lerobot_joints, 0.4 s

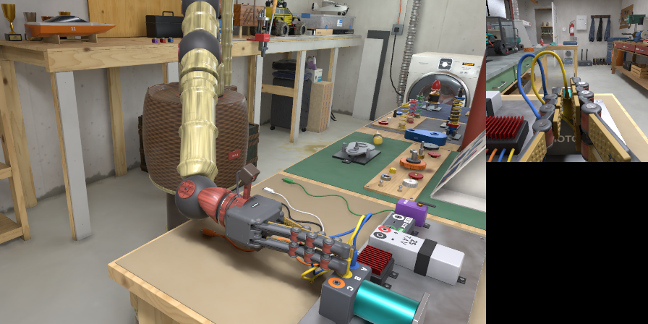R joints 44 62 47 19 119 59 41, 847 -495 102, 100 9 0, 9 -100 3, 10. Torso joints 273. Base. Camera 1047 -957 418, -60 72 -35, 75 65 4
{"j1.pos": 43.9, "j2.pos": 62.4, "j3.pos": 46.8, "j4.pos": 19.4, "j5.pos": 118.7, "j6.pos": 59.0, "j7.pos": 41.4, "grip.pos": 7, "t1.pos": 273.1, "forward.pos": 0.0, "left.pos": 0.0, "turn_left.pos": 0.0}

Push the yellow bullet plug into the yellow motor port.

{"j1.pos": 43.8, "j2.pos": 62.4, "j3.pos": 46.9, "j4.pos": 19.5, "j5.pos": 118.8, "j6.pos": 59.1, "j7.pos": 41.3, "grip.pos": 15, "t1.pos": 273.2, "forward.pos": 0.0, "left.pos": 0.0, "turn_left.pos": 0.0}
